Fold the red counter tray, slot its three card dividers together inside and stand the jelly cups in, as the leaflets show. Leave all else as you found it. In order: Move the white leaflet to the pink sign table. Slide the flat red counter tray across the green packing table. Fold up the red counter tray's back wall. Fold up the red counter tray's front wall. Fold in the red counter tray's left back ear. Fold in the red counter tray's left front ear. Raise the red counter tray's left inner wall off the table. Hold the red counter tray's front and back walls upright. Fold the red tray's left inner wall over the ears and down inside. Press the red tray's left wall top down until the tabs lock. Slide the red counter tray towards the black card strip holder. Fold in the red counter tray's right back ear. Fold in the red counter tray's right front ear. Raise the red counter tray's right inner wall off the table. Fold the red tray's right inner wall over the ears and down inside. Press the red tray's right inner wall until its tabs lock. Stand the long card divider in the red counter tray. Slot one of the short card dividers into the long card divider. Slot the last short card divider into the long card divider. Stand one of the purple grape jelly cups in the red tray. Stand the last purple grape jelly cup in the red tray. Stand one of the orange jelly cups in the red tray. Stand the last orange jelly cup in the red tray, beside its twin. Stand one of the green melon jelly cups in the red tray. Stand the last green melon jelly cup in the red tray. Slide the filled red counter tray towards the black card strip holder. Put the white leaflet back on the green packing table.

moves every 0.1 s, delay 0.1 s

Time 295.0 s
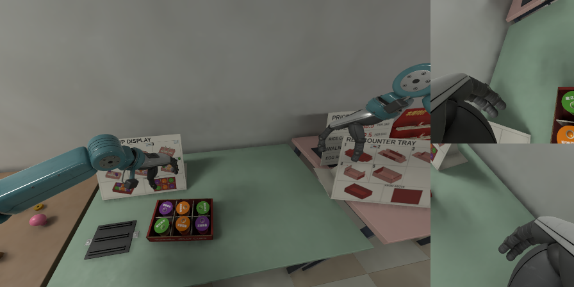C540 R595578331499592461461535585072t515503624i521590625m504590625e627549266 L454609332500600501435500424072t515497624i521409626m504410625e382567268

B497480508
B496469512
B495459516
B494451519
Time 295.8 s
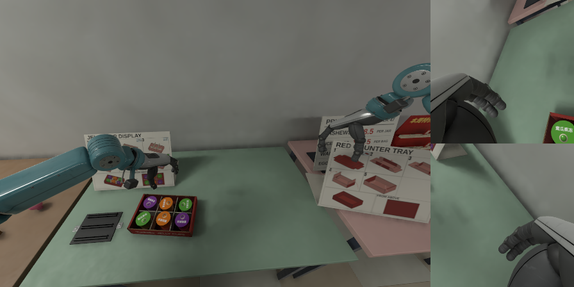C540 R595578331499592461461535585072t515503624i521590625m504590625e630549267 L454609332500600501435500424072t515497624i521409626m504410625e385567267

B492435526
B493437525
B493441523
B493446521
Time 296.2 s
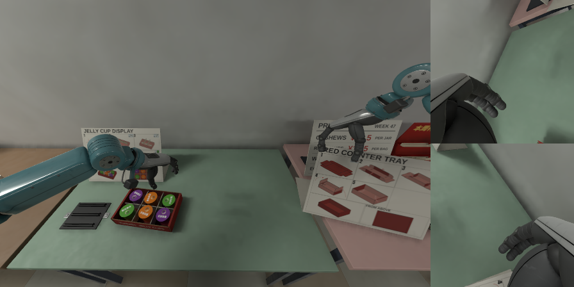C540 R595578331499592461461535585072t515503624i521590625m504590625e629549267 L454609332500600501435500424072t515497624i521409626m504410625e384567268

B494453519
B495461516
B496470512
B497480507
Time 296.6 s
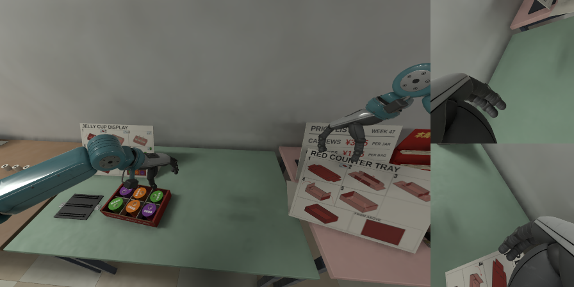C540 R595578331498592461461535585072t515503624i521590625m504590625e628549266 L454609332500600501435500424072t515497624i521409626m504410625e382567268

B499491503
hold
hold
hold
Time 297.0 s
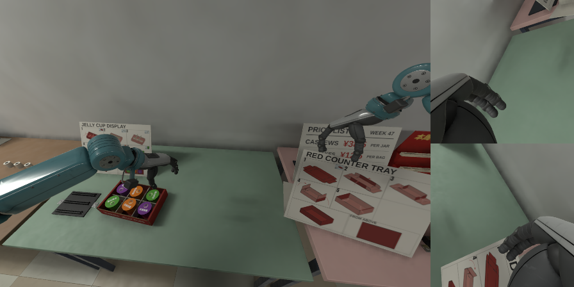C540 R595578331498592461461535585072t515503624i521590625m504590625e627549266 L454609332500600501435500424072t515497624i521409626m504410625e381567269

hold
hold
hold
hold
